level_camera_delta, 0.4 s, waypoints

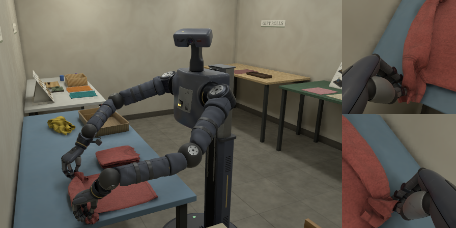R -471 689 1260, -6 100 -8, -64 -10 -76, 0, tips 14 35 125, 22 49 125, 2 51 127, -12 47 122, -28 49 110. L -323 692 964, -9 100 3, 92 10 -37, 0, tips 15 -38 125, 22 -53 126, 3 -52 127, -13 -47 122, -28 -49 109. Base. Camera 724, 0 30 96, 100 1 0

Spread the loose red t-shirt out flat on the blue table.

R503508501500500500499t506542477i496478489m503486492r500500500l500500500 L503507502500500500500t505457476i497523489m502516492r500500500l500500500 B500500500
